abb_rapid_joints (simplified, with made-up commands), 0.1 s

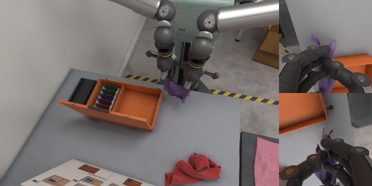R joints 135 27 -107 120 -68 35 17, 424 -67 204, 2 8 -100, -98 21 0, 0, tips 0 -5 143, 23 2 144, 0 12 148, -23 2 144. L joints 130 20 -106 109 -71 36 -10, 447 32 204, -2 -7 -100, 98 -21 0, 0, tips 0 4 142, 23 -1 144, 0 -12 147, -23 -2 144. Torso joints 591. Base. Camera 959 25 896, -51 -23 -83, -29 95 -9
T_ROB_R: MoveAbsJ [134.6,27.0,-107.4,119.5,-67.7,34.6,17.2], v10, fine, tool0;
T_ROB_R: g_MoveTo 0.0;
T_ROB_R: Set_thumb [0.0,-4.9,142.9];
T_ROB_R: Set_index [23.0,1.6,143.9];
T_ROB_R: Set_middle [0.0,11.9,147.6];
T_ROB_R: Set_ring [-23.0,1.6,144.1];
T_ROB_L: MoveAbsJ [130.5,19.6,-105.5,109.3,-71.4,36.3,-10.4], v10, fine, tool0;
T_ROB_L: g_MoveTo 0.0;
T_ROB_L: Set_thumb [0.0,3.8,142.2];
T_ROB_L: Set_index [23.0,-1.5,143.8];
T_ROB_L: Set_middle [0.0,-12.2,147.4];
T_ROB_L: Set_ring [-23.0,-1.8,144.1];
Set_torso [591.1];
Set_base [0.0,0.0,0.0];

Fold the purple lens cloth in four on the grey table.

T_ROB_R: MoveAbsJ [136.5,29.2,-109.0,121.4,-67.4,35.7,9.9], v150, fine, tool0;
T_ROB_R: g_MoveTo 0.5;
T_ROB_R: Set_thumb [0.0,2.2,139.7];
T_ROB_R: Set_index [23.0,2.4,143.9];
T_ROB_R: Set_middle [0.0,0.9,143.5];
T_ROB_R: Set_ring [-23.0,1.2,143.4];
T_ROB_L: MoveAbsJ [131.9,18.2,-104.8,111.8,-68.9,36.6,0.8], v150, fine, tool0;
T_ROB_L: g_MoveTo 0.2;
T_ROB_L: Set_thumb [0.0,-2.6,139.1];
T_ROB_L: Set_index [23.0,-2.2,143.9];
T_ROB_L: Set_middle [0.0,-1.6,143.3];
T_ROB_L: Set_ring [-23.0,-2.1,144.3];
